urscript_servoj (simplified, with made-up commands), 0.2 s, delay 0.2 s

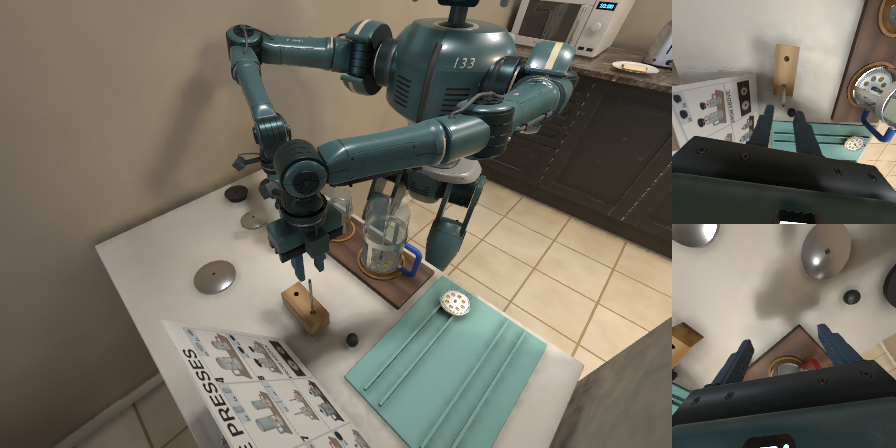R joints 103 50 -118 109 -88 70 100, 431 -230 910, 0 0 -100, -68 -73 0, 90. L joints 95 -9 -99 29 -80 89 -75, 604 -4 993, 1 0 -100, -92 38 0, 28. Torso joints 405. Base. Camera 862 226 1424, -61 -40 -68, -55 83 0
right: servoj([1.7956, 0.8759, -2.0584, 1.9065, -1.5311, 1.2259, 1.7378])
right: rq_move(47)
left: servoj([1.6495, -0.1528, -1.7247, 0.5087, -1.3932, 1.5559, -1.3096])
left: rq_move(190)
set_torso([0.405])
set_base([0.000, 0.000, 0.0000])

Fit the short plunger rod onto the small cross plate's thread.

left: servoj([1.5952, -0.1711, -1.7399, 0.4794, -1.4109, 1.5097, -1.3210])
set_base([0.000, 0.000, 0.0002])
